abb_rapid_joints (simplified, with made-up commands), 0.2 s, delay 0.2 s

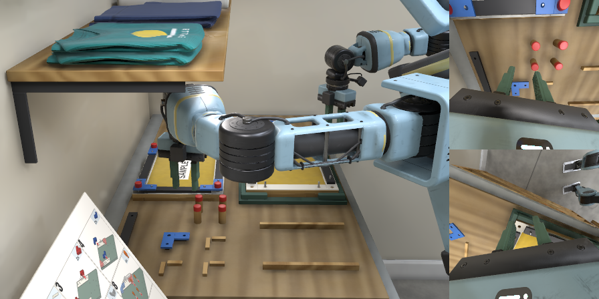R joints 129 15 -104 84 -78 80 -23, 539 -40 118, 0 0 -100, -100 0 0, 35. L joints 117 78 -89 92 90 -90 -36, 469 526 112, 0 -1 -100, -77 -64 1, 37. Torso joints 390. Base. Camera -476 1050 655, 76 -52 -39, -56 -83 -1
T_ROB_R: MoveAbsJ [128.9,14.6,-104.3,83.6,-78.4,79.9,-23.4], v10, fine, tool0;
T_ROB_R: g_MoveTo 34.8;
T_ROB_L: MoveAbsJ [117.1,78.3,-88.7,92.2,90.3,-90.2,-36.4], v10, fine, tool0;
T_ROB_L: g_MoveTo 37.0;
Set_torso [389.6];
Set_base [0.0,0.0,0.0];

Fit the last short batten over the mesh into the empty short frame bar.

T_ROB_R: MoveAbsJ [129.0,14.5,-104.2,83.6,-78.3,80.0,-23.4], v10, fine, tool0;
T_ROB_L: MoveAbsJ [120.2,74.3,-93.6,65.6,91.3,-88.6,-46.6], v600, fine, tool0;
Set_torso [388.8];
Set_base [0.1,-0.2,0.0];
